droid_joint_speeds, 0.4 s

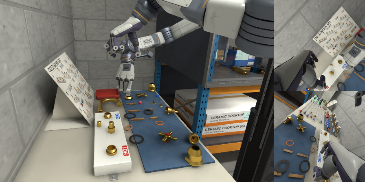R joints 52 41 -66 85 88 -55 -45, 555 -140 125, 0 0 -100, 26 97 0, 31, tips 16 13 112, 16 75 108, 6 44 74, -10 40 66, -22 39 60. L joints 72 19 -70 95 44 -82 52, 600 -16 308, 0 0 -100, -96 29 0, 32, tips 16 -13 112, 16 -77 108, 6 -44 74, -10 -40 66, -22 -39 60. Torso joints 900. Base. Camera 680 586 416, -20 -92 -35, -98 21 2

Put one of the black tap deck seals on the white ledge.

[0.00, 0.05, 0.04, -0.05, 0.08, -0.04, -0.11, 0.89, 0.003, 0.034, -0.001, 0.004, -0.017, 0.000, 0.000, 0.000, 0.000, 0.000, 0.000, 0.000, 0.000, 0.000, 0.000, -0.18, 0.20, -0.11, -0.01, 0.24, 0.57, -0.71, 0.86, 0.003, -0.031, -0.001, 0.003, 0.021, 0.002, 0.000, 0.000, 0.000, 0.000, 0.000, 0.000, 0.000, 0.000, 0.000, 0.000, 0.000, 0.000, 0.000]
